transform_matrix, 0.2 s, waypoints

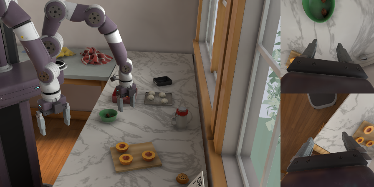R 349 22 220, 0 0 -100, 0 100 0, 94. L 266 462 110, -1 2 -100, 8 100 2, 65. Base. Camera 1293 -438 854, -64 63 -44, 69 72 1
right matrix: -1.000 0.000 -0.002 0.349 0.000 1.000 -0.003 0.022 0.002 -0.003 -1.000 0.220; gripper: 0.094
left matrix: -0.997 0.083 -0.006 0.266 0.082 0.996 0.017 0.462 0.008 0.016 -1.000 0.110; gripper: 0.065
base: 0.000 0.000 0.000

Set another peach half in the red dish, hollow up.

left matrix: -0.996 0.084 0.001 0.307 0.084 0.996 0.009 0.422 0.000 0.009 -1.000 0.109
